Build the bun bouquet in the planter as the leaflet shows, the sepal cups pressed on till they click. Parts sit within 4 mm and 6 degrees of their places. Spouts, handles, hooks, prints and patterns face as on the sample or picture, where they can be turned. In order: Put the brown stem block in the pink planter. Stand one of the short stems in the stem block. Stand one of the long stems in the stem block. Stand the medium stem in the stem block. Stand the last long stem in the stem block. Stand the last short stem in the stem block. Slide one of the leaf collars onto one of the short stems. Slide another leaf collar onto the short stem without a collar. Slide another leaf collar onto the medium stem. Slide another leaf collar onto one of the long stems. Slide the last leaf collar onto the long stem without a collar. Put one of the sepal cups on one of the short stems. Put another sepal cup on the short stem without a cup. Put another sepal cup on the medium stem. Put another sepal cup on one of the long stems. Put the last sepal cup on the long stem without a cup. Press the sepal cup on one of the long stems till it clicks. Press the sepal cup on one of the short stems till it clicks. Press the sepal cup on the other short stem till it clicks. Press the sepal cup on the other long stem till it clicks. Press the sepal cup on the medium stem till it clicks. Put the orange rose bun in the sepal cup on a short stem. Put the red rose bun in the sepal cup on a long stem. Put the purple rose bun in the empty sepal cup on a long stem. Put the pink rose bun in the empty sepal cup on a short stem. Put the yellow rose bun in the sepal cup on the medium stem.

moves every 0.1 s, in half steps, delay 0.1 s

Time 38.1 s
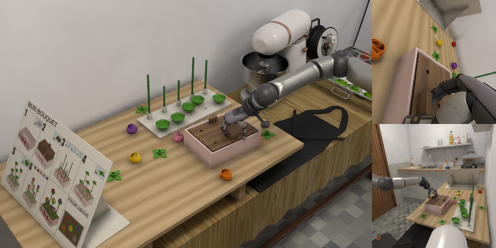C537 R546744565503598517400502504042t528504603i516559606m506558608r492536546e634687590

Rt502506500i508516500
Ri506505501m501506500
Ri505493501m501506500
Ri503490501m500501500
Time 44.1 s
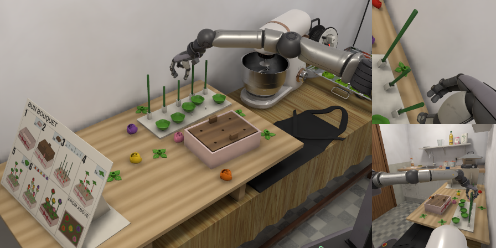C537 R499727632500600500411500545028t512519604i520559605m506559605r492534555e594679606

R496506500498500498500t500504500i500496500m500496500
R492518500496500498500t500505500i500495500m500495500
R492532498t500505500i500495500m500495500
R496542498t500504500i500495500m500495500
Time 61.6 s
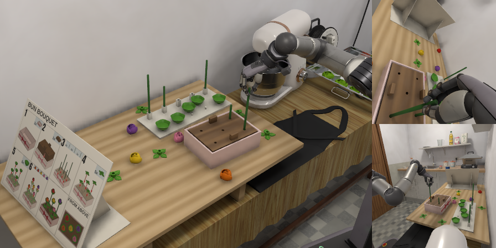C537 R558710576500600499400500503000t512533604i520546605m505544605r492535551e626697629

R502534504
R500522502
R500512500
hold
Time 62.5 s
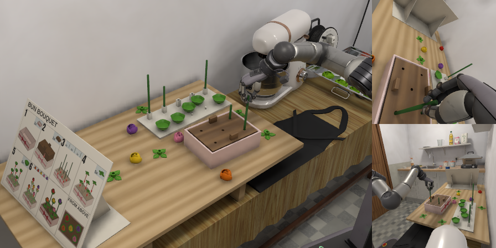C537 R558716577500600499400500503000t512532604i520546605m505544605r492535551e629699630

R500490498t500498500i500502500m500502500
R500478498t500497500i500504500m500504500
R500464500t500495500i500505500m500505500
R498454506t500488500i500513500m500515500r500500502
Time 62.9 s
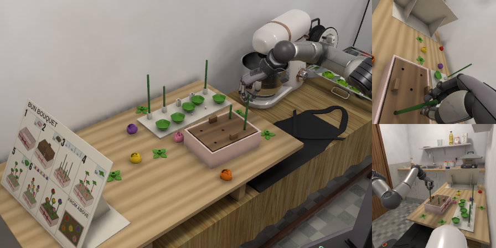C537 R558714577500600499400500503006t512530604i520549605m505547605r492535551e628698629

R493452518i499512500m500515500r500499503
R480462547502498500500t501493500i499507500m500509500r500499503
R468474581m500502500r500500502e510520498
R455488608500496500500i500499500r500500502
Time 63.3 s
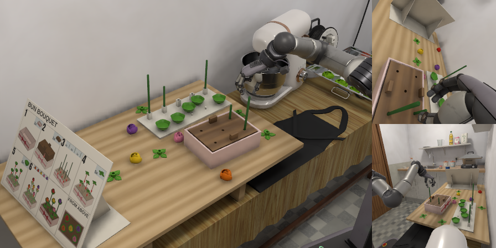C537 R556708581500600499400500503029t512520605i520560605m505561605r492534554e627698629

R450496626500496500500
R446502634500496500500
R448506636502496500500
R446508636
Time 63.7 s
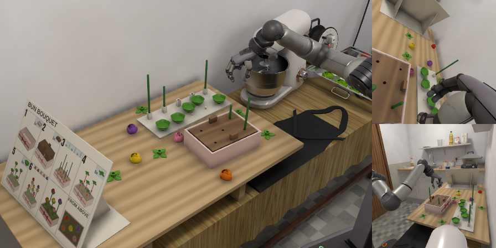C537 R548707601501600499400501500028t513519605i520559605m505560605r492534556e630701629

R446512636502496500500
R446514636502496500500
R446516636502496502500
R446518636502496502500
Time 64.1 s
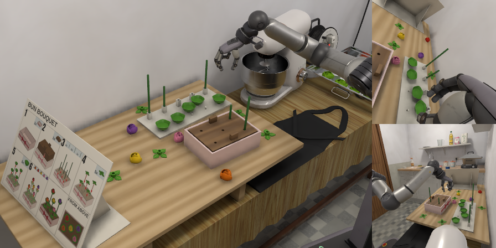C537 R539709623501600499400501498028t513519605i520559605m505560605r492534556e628698629

R446522634502496502500
R448526630502496500500
R450528622502496500500
R461528598
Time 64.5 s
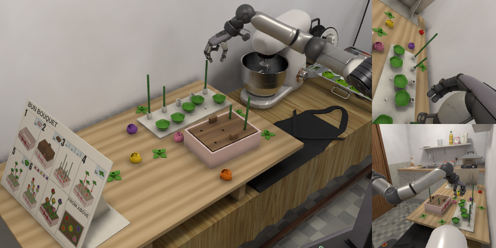C537 R531713644501600499400501495028t513519605i520559605m505560605r492534556e620690627

R473524571504500502500
R486514541
R493506520504500502500
hold
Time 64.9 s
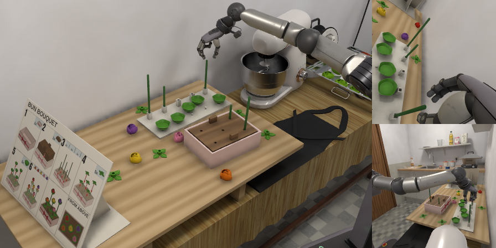C537 R526717656501600500400501494028t513519605i520559605m505560605r492534556e614683624

hold
hold
hold
R498508494498500500500t500505500i500495500m500495500
R494518494
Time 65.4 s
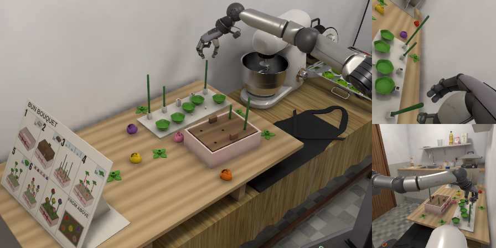C537 R526717656500600500400500494028t513519605i520559605m505560605r492534556e613683624

R496532494t500505500i500495500m500495500
R498540496t500504500i500495500m500495500
R500540496t500504500i500495500m500495500
R502534498t500504500i500495500m500495500
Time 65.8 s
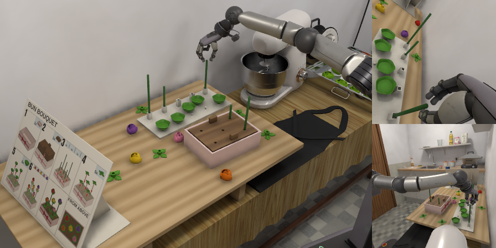C537 R525722656500600500400500494015t513525605i520553605m505553605r492534556e613683624

Rt500505500i500495500m500495500
R502510496t500505500i500495500m500495500
Rt500505500i500494500m500495500
Rt500505500i500494500m500495500
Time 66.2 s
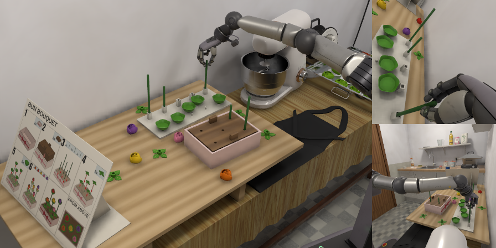C537 R525726656500600499400500494004t513531605i520547606m505547605r492534556e613684624

R502498498t500501499i500498499m500499499
Rt500505498i499498499m500499499r500500498
Ri499500499
Rt500506498i499498499m500497499r500500497
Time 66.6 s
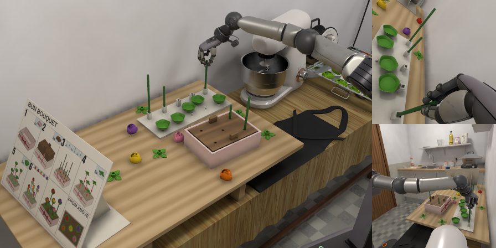C537 R525726656500600499400500494001t513532604i520544606m505546605r492534555e613684624

Rt500505499i500497499
hold
Rr500501498
hold
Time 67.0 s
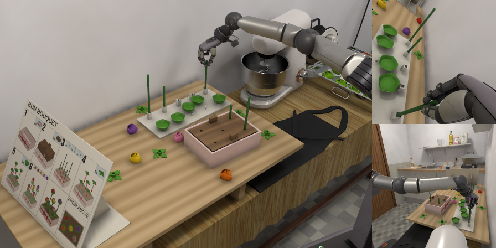C537 R525726656500600499400500494000t513532605i520544605m505546605r492534552e613684624

hold
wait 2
R504496496
hold
hold
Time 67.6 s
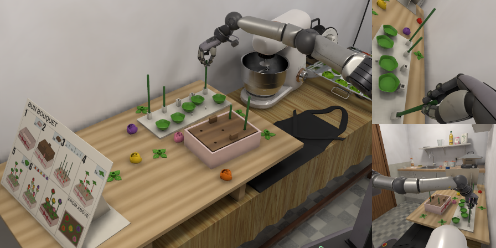C537 R525726656500600499400500494000t513532605i520544605m505546605r492535551e613684624

R502498496
hold
hold
R502484496
R502468498
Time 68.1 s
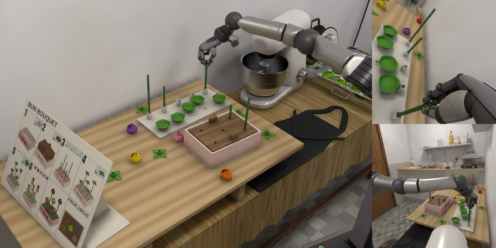C537 R525726656500600499400500494000t513532605i520544605m505546605r492535551e613684624

R502446496
R502430494
R505416474500502498500
R508410452
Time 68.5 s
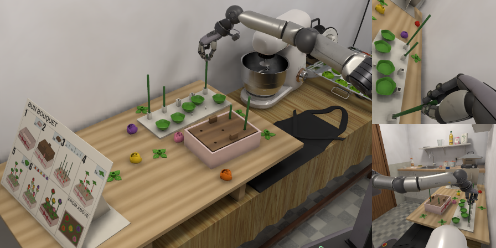C537 R525716655500600499400500494000t513533605i520544605m505546605r492535551e613682624

R514414423500504500500
R519424399
R524438381500504502500
R524450371500504500500
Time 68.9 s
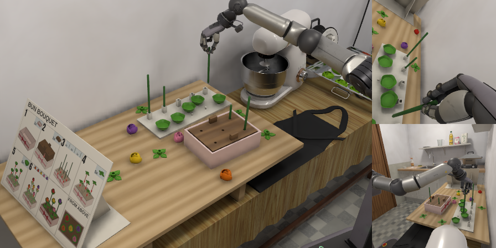C537 R527704641501600499400500496000t513533605i520544605m505546605r492535551e617687626

R524462365500504500500
R525470361500504500500
R525480359500504500500
R525488357500504500500
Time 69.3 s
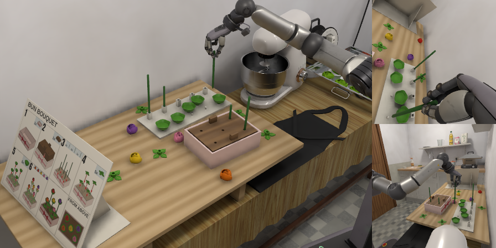C537 R531699619500600500400500498000t513533605i520544605m505546606r492535551e619690627

R525494357500504500500
R525500357
R525506357500504500500
R525514359
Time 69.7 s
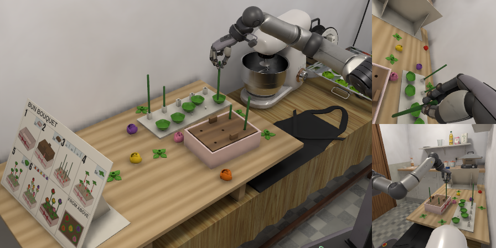C537 R535698597500600500400500501000t513533605i520544605m505546606r492535551e618688627

R522526365500504500500
R522536377
R517540405
R511540438
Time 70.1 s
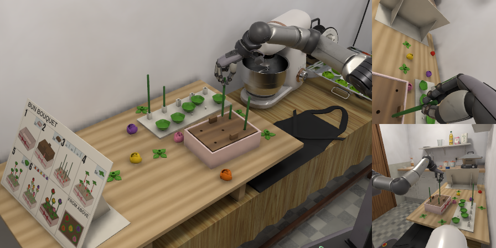C537 R538703577500600501400500503000t513533605i520544605m505546606r492535551e614683625

R506528468
hold
hold
hold
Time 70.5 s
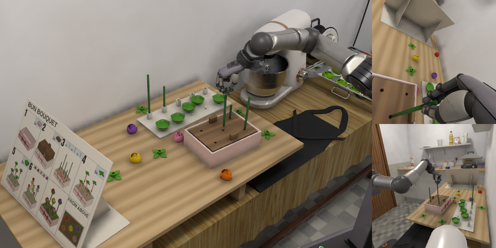C537 R538707573500600500400500503000t513533605i520544605m505546606r492535551e614683624

R502498498
hold
R502500500
R500506500
R500512502
R500514500
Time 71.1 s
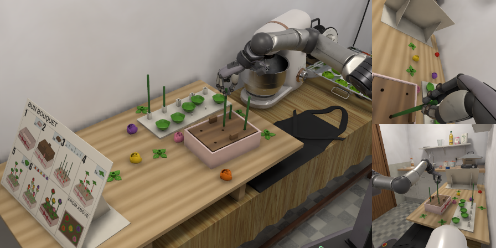C537 R538708574500600500400500502000t513533605i520544605m505546606r492535551e614683625

R500512500
R500510498
R500512498500502500500
R502516498
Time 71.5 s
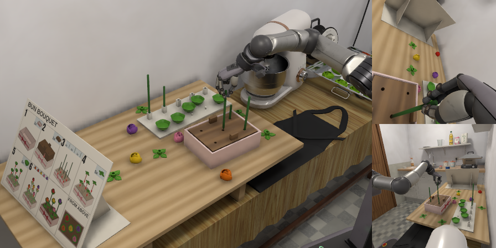C537 R538710574500600500400500503000t513533605i520544605m505546606r492535551e614684625

R502516498
R502514498
R500510498
hold
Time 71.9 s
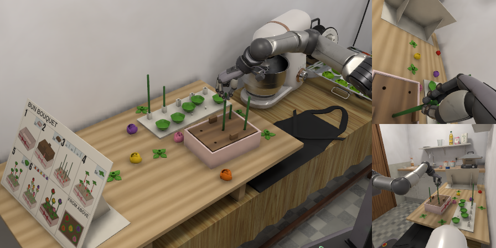C537 R538713574500600500400500503000t513533605i520544605m505546606r492535551e615685625

hold
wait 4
R500498500
hold
hold
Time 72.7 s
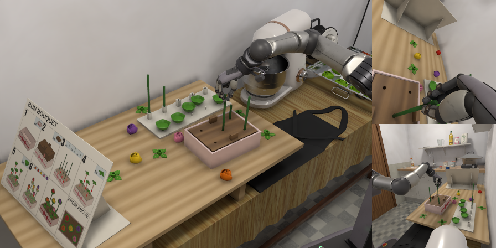C537 R538713574500600500400500503000t513533605i520544605m505546606r492535551e615685625

hold
R502512498500498502500
R504526498
R506544498
R504554500
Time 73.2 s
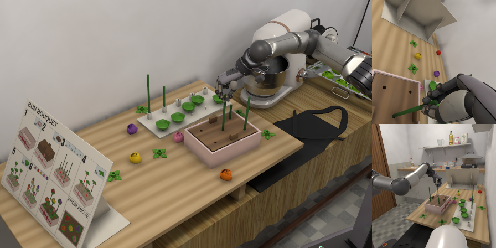C537 R538715574500600500400500503000t513533605i520544605m505546606r492535551e616686625

R504554502
R502548502
R502534502
R502522502
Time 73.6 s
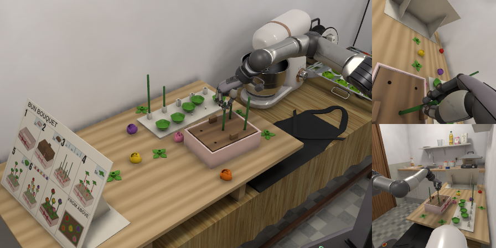C537 R539724574499600500400499502000t513533605i520544605m505546606r492535551e617688626

R502512500
hold
hold
hold
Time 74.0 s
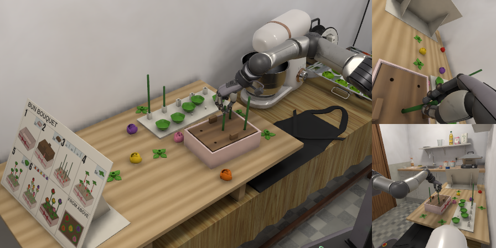C537 R539726575499600500400499502000t513533605i520544605m505546606r492535551e617688626

hold
Rt500503499i499499500m500498499
R500496500t500496500i501506501m500505500r500499502
R500494498t500489500i501513500m500511500r500499504
R500490498t500487500i499513500m500513500r500499504
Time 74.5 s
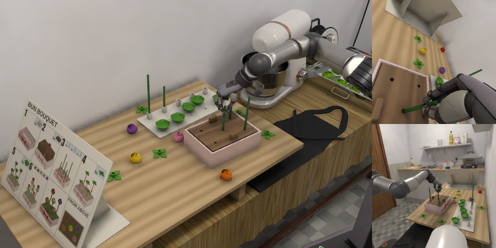C537 R539726575499600500400499502008t513529605i521549606m505550605r492534553e617688626

R502478498i499511500
R502466498i499506500
R500448502
R496436508502502502500
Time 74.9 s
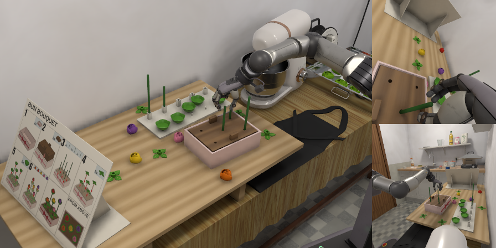C537 R539722575499600500400499502028t513519605i520560606m505560606r492533555e617688626

R483432527500506502500
R468440551500510500500
R452458576500512500500
R439474595500514500500
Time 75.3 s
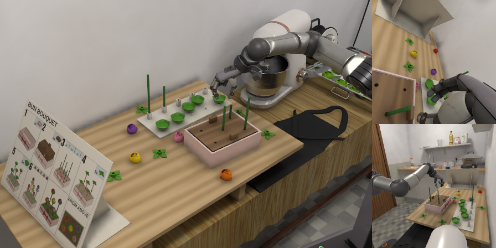C537 R534712581499600500400499507029t513519605i520560606m505560606r492533555e616686626

R435492605500514500500
R435504603502514500500
R448510586502512500500
R463510562
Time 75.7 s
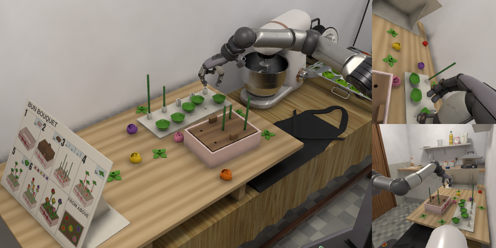C537 R524712598500600500401500514029t513519605i520560606m505560606r492533555e615685625

R478506535
hold
R498500504
R500500500500502500500
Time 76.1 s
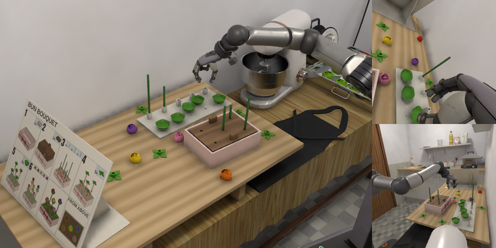C537 R521713602499600500401499516029t513519605i520560606m505560606r492533555e614684625

hold
hold
R502498498
B502501499
B508505496
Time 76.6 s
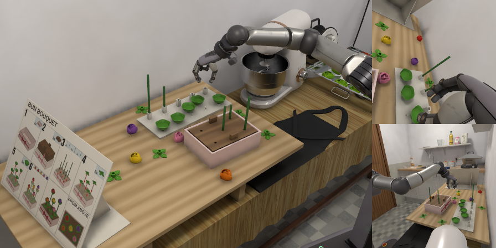C537 R521713602500600500401499516029t513519605i520560606m505560606r492533555e614684625

B518509492
B528514487
B537518484
B545521480
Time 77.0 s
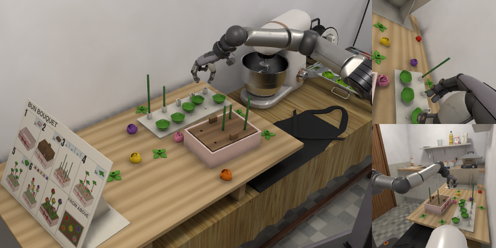C537 R518713599499600500402499519029t513519605i520560606m505560606r492533555e610684617

B551524477
B556526474
B560528473
B562529472
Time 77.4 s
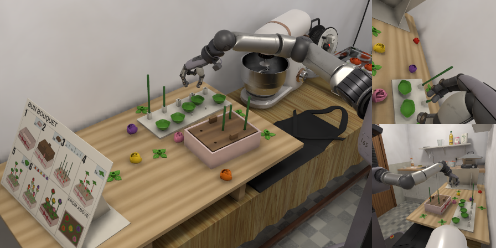C537 R507713592499600500403499526029t513519605i520560606m505560606r492533555e600684603

B563529472
B562529473
B559528474
B554526475
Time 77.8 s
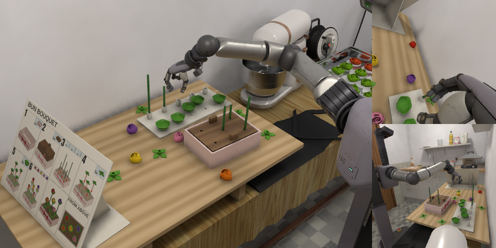C537 R493713584500600500406499534029t513519605i520560606m505560606r492533555e587684587

B549523477
B542520481
B534516485
B526512488
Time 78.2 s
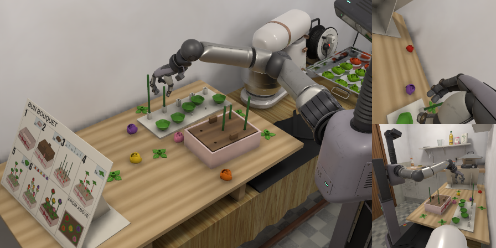C537 R482713578500600500408500540029t513519605i520560606m505560606r492533555e577684577

B516508492
hold
hold
hold
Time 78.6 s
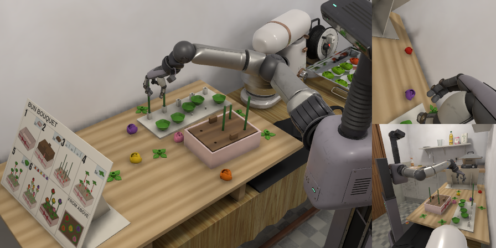C537 R479713577500600500409500541029t513519605i520560606m505560606r492533555e575684575

hold
hold
R498488504
R497476516
